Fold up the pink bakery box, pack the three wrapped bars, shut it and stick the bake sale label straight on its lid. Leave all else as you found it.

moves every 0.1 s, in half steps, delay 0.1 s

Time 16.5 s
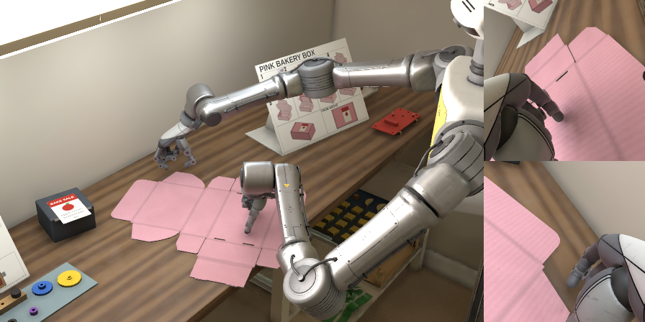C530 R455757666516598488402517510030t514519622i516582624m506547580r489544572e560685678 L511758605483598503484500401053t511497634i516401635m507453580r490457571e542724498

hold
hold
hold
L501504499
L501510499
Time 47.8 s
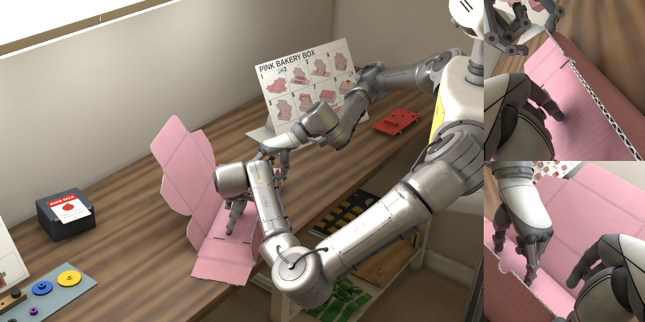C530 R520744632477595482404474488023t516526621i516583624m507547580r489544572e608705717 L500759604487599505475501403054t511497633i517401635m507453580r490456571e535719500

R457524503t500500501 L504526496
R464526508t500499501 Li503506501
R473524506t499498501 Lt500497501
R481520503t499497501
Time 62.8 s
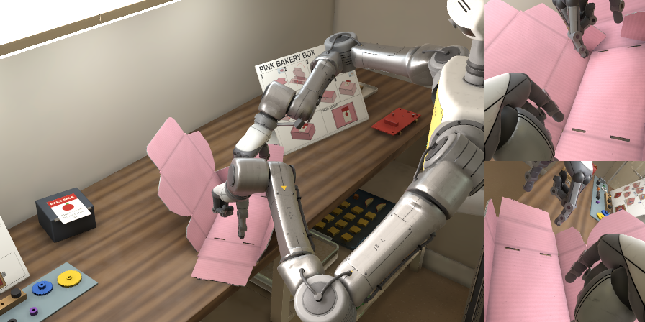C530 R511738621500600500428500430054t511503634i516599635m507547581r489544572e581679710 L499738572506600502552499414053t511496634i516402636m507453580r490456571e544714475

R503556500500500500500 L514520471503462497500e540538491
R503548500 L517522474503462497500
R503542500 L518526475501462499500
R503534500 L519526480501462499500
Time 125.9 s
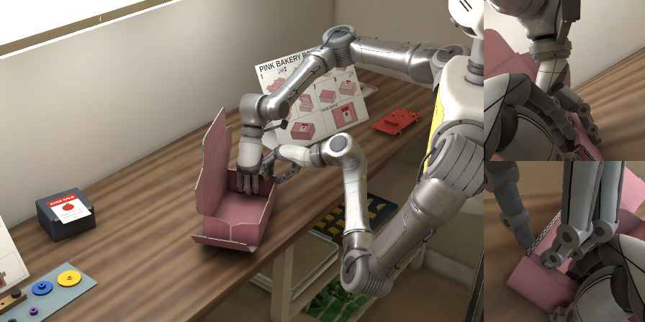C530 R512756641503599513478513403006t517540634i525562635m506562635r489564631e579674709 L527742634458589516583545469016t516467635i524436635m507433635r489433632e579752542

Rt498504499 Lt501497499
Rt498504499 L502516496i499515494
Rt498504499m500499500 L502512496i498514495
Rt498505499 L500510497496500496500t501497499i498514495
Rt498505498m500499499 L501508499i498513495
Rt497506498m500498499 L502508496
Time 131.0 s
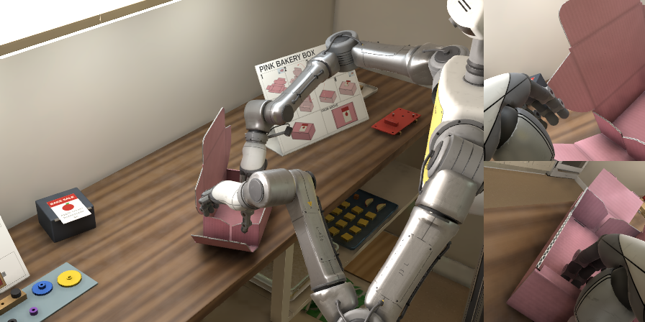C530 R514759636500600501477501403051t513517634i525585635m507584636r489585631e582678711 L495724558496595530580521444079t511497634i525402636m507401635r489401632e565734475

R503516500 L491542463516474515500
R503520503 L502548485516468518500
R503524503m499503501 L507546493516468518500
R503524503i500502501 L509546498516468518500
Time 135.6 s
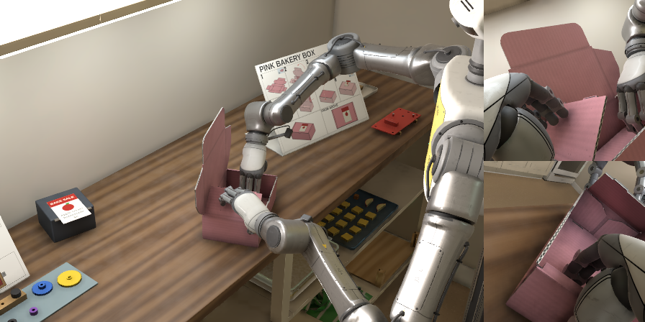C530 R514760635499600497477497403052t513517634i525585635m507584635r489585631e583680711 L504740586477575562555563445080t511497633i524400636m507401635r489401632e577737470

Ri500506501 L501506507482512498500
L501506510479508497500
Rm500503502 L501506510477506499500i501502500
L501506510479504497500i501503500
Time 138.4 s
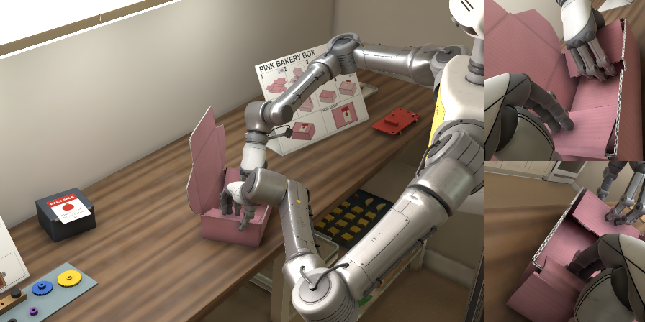C530 R514759635499600497476497403052t513517634i525585636m506585635r489585631e583680711 L502745586485598512535516408040t514475634i525423636m506414636r489418632e542709473

Ri501503500 L495500494496518493500t500501500i500501500m500502499r499506500
L496500493497520494500t501491498i499505499m500504498
L496500493497522494500t502479495i499511497m500507497
Rm499502502 L493500493496522493500t503470490i498517495m500511497r500504499
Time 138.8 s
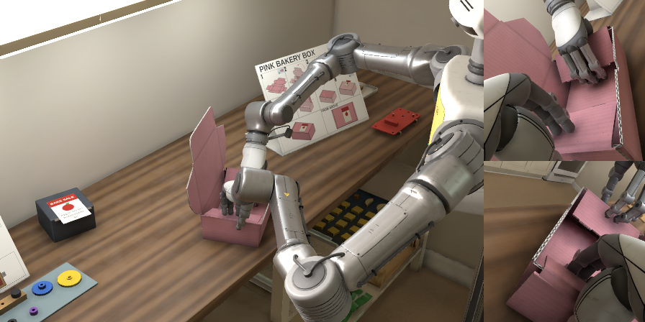C530 R514760635499600497476497403052t513517634i525585635m507585635r489585631e583680711 L501744585490599512522514403035t515473634i525426635m506418636r488423632e538701472

L495500494496526493500t502475490i498518494r500505499
Rt500502499 L496498496497532494500t500486495i499510497m500503499
Ri501503501 L493498498496532496500t499494499i499507499m500502501
L490500501493530495500t498505502i500502500m500498501
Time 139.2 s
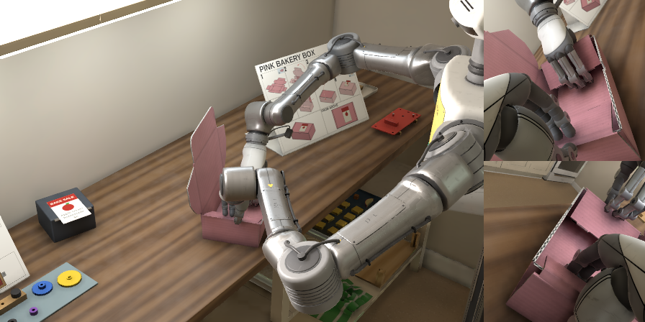C530 R514760635499600498476497403052t513517634i525585635m507585635r489585631e583680711 L501743584496599511503511401007t518454629i524434633m506427633r488428631e534692472

L487500501493526495500t498507503i500501500m500498501r500501500
Ri501502501 L484500501496522496500t498506502i500502500m500500501
L487502501497516497500t498509503i500496501r500499500
Lt498512503i500493502m500502501r500498500
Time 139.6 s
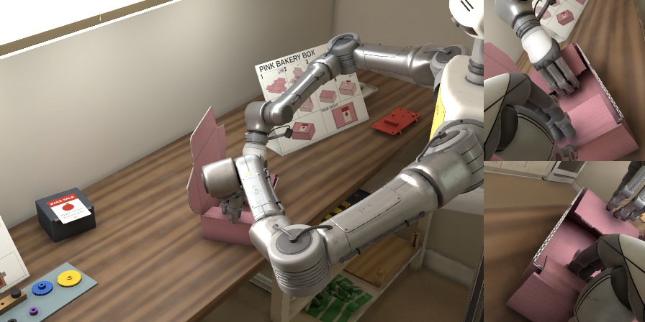C530 R514760635499600497476497403052t513517634i525585635m507585635r489585631e583680711 L499742584501600508484508402013t517459632i524434634m506426634r488429631e529688477

Rm499503502 L497502500499504501500i501491501
L500502500i501492501
Li500497500
Lt500501500i500501500
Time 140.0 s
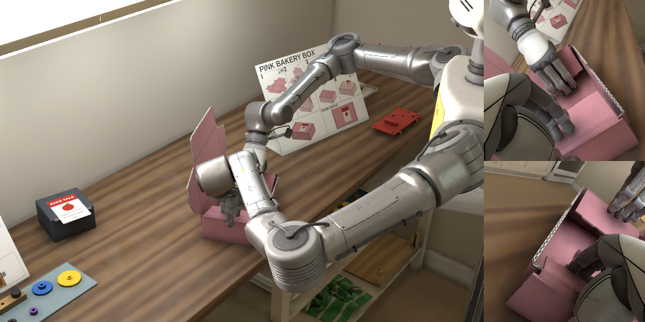C530 R514760635499600497476497403052t513516634i525585635m507584635r489585631e583680711 L498742584501600507480507402027t515470634i525426635m507428635r488427631e528687479

R500500500500500500500 L500500500m500499500
Rt500503500m499504502
Li500501500
Ri500499500m500501501
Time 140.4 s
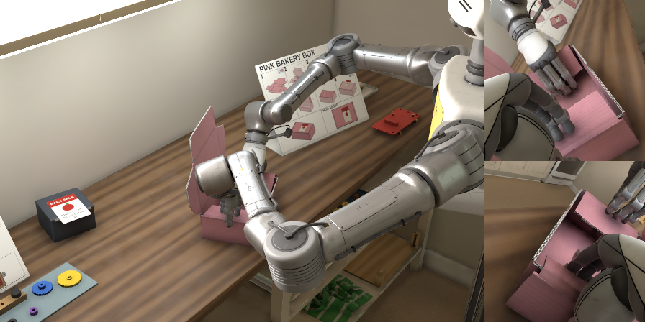C530 R513759635499600496476495403054t513517634i526588636m506586636r489585631e583681712 L497742584501600507480507402027t515471634i525427635m506428634r488427631e528687479

Ri500498500
Ri500497499m500500501 Lm500498502
Rt500502501m500500499 L504504502
Ri499497500
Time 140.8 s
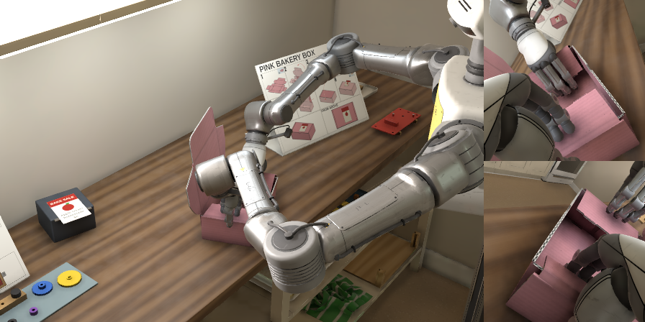C530 R514759635499600497476496403054t513517634i526587636m506586637r489585631e583680712 L498742584501600507480507402027t515471634i525427635m506428635r488427631e528687478

Ri499497500m500499499 L504504502m500498501
L504504502
Rt501503499
Rm501498500 Lm500498501
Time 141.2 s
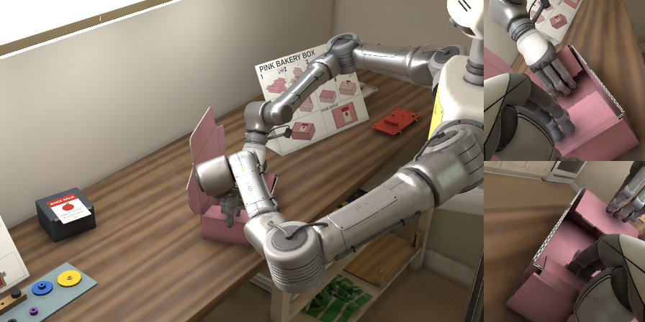C530 R514759635499600497476497403053t513517635i525585636m506586636r489585631e583680712 L498742584501600507480507402027t515471634i525427635m506428635r488427631e528687478

Ri500498500 L503502500501500499500
Rm501498500 L503506500506502497500
Rm500498500 L503512500516506497500
L504516502524508494500
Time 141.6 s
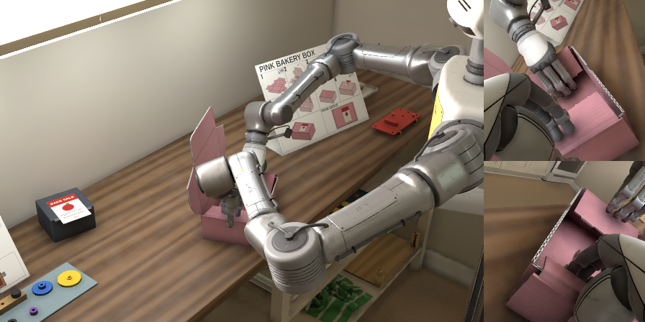C530 R514759635499600497476497403052t513517634i525585635m507585635r489585631e583680712 L498742584502600509479509403027t515471634i525427635m506428635r488427631e528688478

L504518502532504493500m501497501
L503514506524500494500
L505510512509500498500
L505512514493500501500m500500501
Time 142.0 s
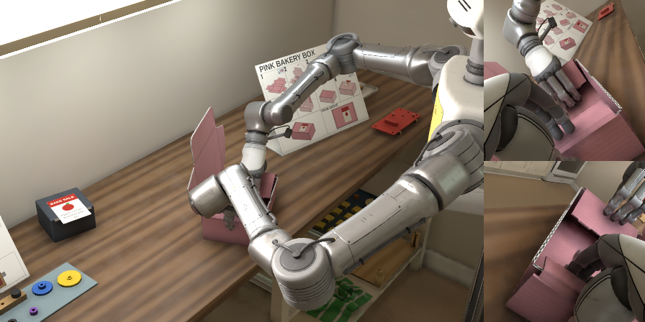C530 R514759635499600497476497403052t513516634i525584636m507585635r489585631e583680712 L499745586506596527477528407028t515471634i525427635m507425636r488427631e533695475

L505520512481500503500m500501501
L505526509478500506500
L504530507477498507500m499502500
L503532506477498507500m499503499
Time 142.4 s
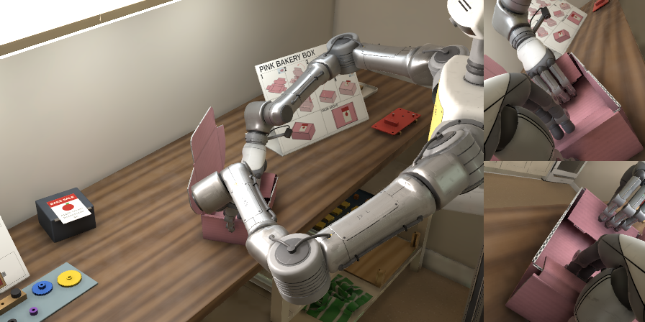C530 R514759635499600497476497403052t513516634i525584636m507585635r489585631e583680712 L499748587505598518476519405030t515473635i525427635m507425637r488427631e530694479

Rt501504500 L504532504478500506500
L504528504483500505500t500498499
L503520503487500504500i499501500m500502499
Rt501504499 L501512501t501497499
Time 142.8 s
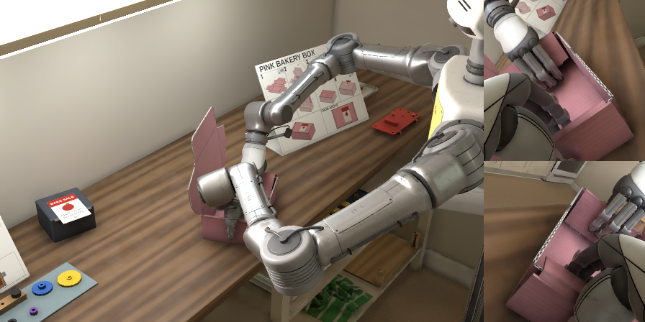C530 R514759635499600497476497403052t513517634i525584636m506585635r489585631e583680712 L499754588501600503476503403030t515473635i525427636m506427636r488427631e527693484

Li499502500
Lt501496500
hold
Ri500499499 Lt500497500i500503500
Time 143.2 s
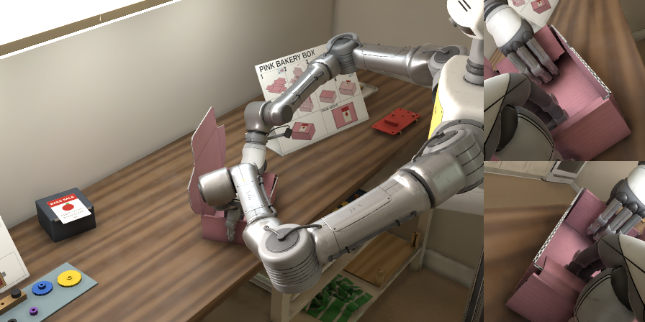C530 R514759635499600497476497403052t513517634i525584636m506585635r489585631e583680712 L499756588500600500476500403029t515472634i524427636m506428635r488427631e527694485

L503500500t501486497i500509498m500504499r500504500
Lt502475492i499515496m500507498r500506500
Rt501505500m500499500 Lt503468488i499518494m500509497
Lt503470488
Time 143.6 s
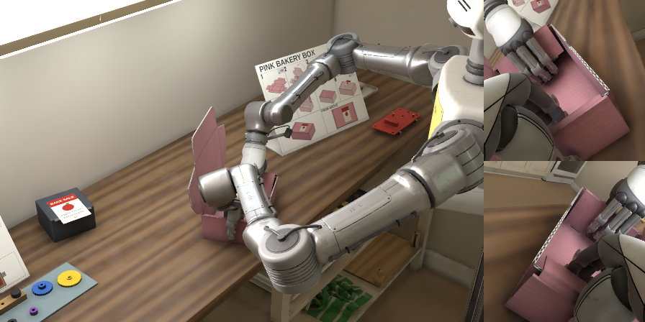C530 R514760635499600497476497403052t513516634i525584635m506584635r489585631e583680712 L499756588500600500476500403021t515469634i524431635m506431634r488431631e527694485

Ri500500501 Lt503470488i498517493m500508497r500504499
Rt501506500 Lt503470489i498517494r501505498
Lt502471489
Rt501507500m500501500 Lt502472489r500503499
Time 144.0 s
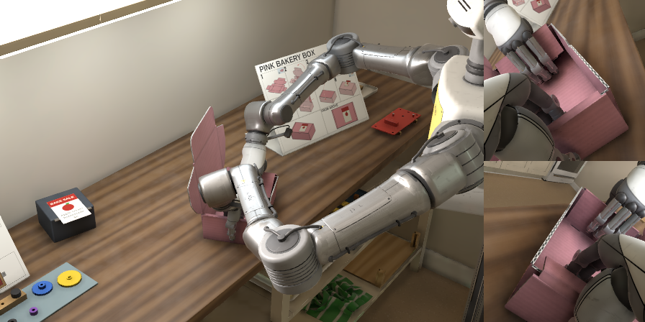C530 R514759635499600497476497403052t513515634i525584635m506583635r489585631e583680712 L499756587500600500476500403015t516466633i525435634m507434633r489435630e527694485

Ri500501500 Lt502473489m500504499
Rt501509500 L501496501504500499500t501474490i498511496
Ri500502501 L499494499514500498500t501475490
L496494496523500496500t502473489i498514495m499505499r500501500
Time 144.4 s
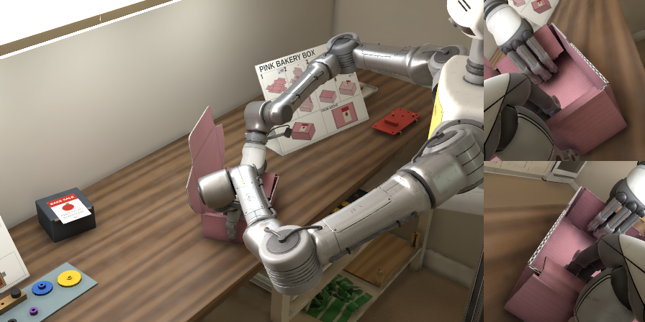C530 R514759636499600497476497403053t513515634i525583635m506584635r489585631e583680712 L499756587501600502476502403010t517462633i525437634m507436633r488436630e527694485

Rt502510499i500502500m500501500 L499494496524500494500t501473489m499506498r500502500e514514482
L499494496523500493500t501475490i498515495m500506498
Ri500503500 L500494497522500494500t501476490i497513495m500505499
Rt502511499 L501496499520500495500t500476490r500502500
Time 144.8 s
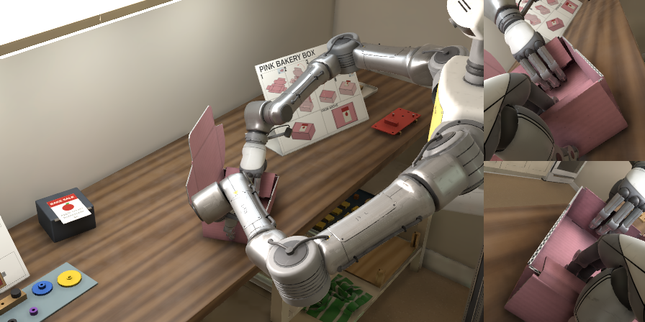C530 R514759636499600497476497403053t513515634i525584635m506585635r489585631e584680712 L498756586505598518477519405004t517459632i526439634m506438633r488437630e531696480

L503494497517500495500t500476490i497514494m500506498r500503499
L503494497513500496500t500477490m500506497
Rt502511499m500499501 Lt500477490r500504499
Lt499477490
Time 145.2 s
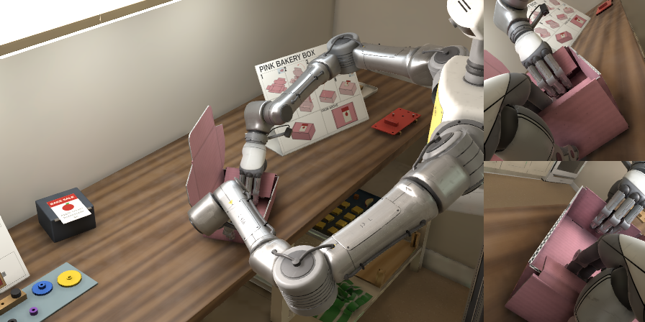C530 R514759635499600497476497403053t513516634i525585635m506585635r489585631e583680712 L498756585507596528477529407004t517459632i524439634m507438634r488437631e534700477

Lt499477490
Lt499477490r501505498
Lt499477490
Lt498477490
L503496503496500501500t498477490
Ri500500501 L503496506486500505500t498477490
L503496506478500506500t498477490
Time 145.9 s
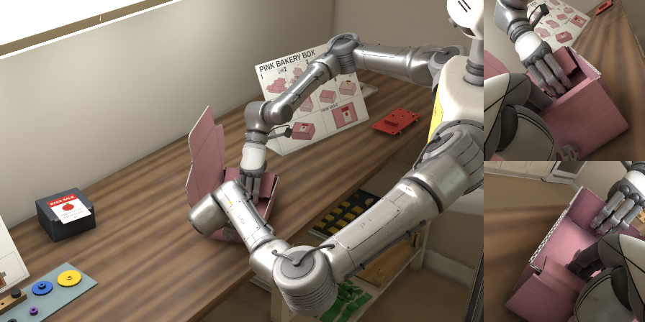C530 R514759635499600497476496403053t513517634i525586635m507585635r489585631e584680712 L498756585507596527477527407004t517459632i524439634m507438634r489437631e533700477

Ri500499500 L504496507476500506500t498477490
L504498507474500507500t497477490
Rm500498500 L504498507474500507500t497477490i498513495
Ri500498500 L504498507471500507500t497477490
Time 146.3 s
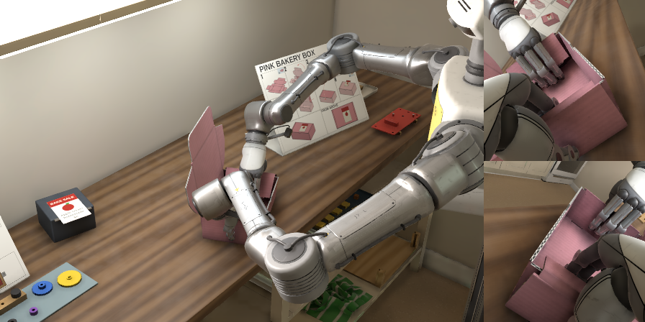C530 R514759635499600497476496403053t513517634i525586636m507585636r489585631e583680712 L498756586502600509476510403004t517459632i524440634m507439634r489439630e529695481

L504500507467500508500t497476490e469470547
Rt502510498 L504498507473498508500t497476489i499512495m500504498
Ri500497499 L504498504486498505500t497475489
L504498502496500501500t497475489i499511496m500503499
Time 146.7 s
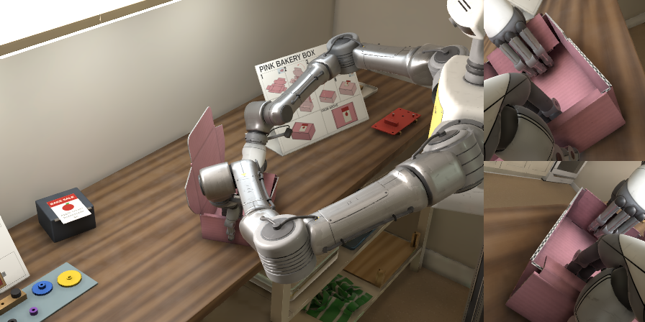C530 R514759635499600497476497403052t513518634i525586636m507585636r489585631e583680712 L498757586497599489476488404004t517461633i524441634m507440633r489440630e524689488

Rm500498500 Lt497474489i498510496
Ri500498500 Lt497474489
R501498499504500499500t501506499i500502500m500501499r500504500 Lt496474489
R501496499509500498500t500501500i500507501m500506500r500507500 Lt496474489
